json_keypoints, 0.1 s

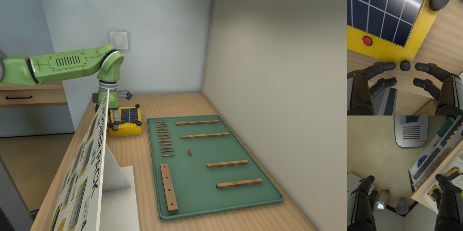R 377 -91 1058, 0 0 -100, 0 100 0, 126, tips 18 -74 147, 18 74 147, -18 74 147, -18 -74 147. L 169 448 844, -4 -15 -99, 97 -25 0, 35, tips 18 26 131, 18 -25 131, -18 -25 130, -18 25 131. Base. Camera 744 175 1237, -58 65 -49, 73 68 5
{"right": {"points": [377.6, -91.2, 1177.7, 377.4, -164.4, 1057.8, 377.4, -18.3, 1057.7], "thumb": [18.4, -73.9, 146.7], "index": [18.4, 73.7, 146.7], "middle": [-18.4, 73.7, 146.7], "ring": [-18.4, -73.7, 146.7]}, "left": {"points": [174.2, 466.3, 962.5, 195.5, 441.0, 843.9, 142.4, 454.8, 844.1], "thumb": [17.8, 25.7, 130.5], "index": [18.4, -25.2, 130.7], "middle": [-18.4, -24.7, 130.4], "ring": [-18.4, 24.6, 130.5]}, "base": [0.0, 0.0, 0.000]}

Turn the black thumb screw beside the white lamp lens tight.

{"right": {"points": [377.6, -91.0, 1177.7, 377.3, -164.3, 1057.9, 377.3, -18.2, 1057.6], "ring": [-18.4, -73.6, 146.7]}, "left": {"points": [174.2, 466.1, 966.9, 195.2, 440.9, 848.3, 142.6, 454.6, 848.5], "thumb": [17.9, 25.6, 130.5], "index": [18.4, -24.9, 131.0], "middle": [-18.4, -24.6, 130.2], "ring": [-18.4, 24.6, 130.4]}, "base": [0.0, 0.1, 0.000]}
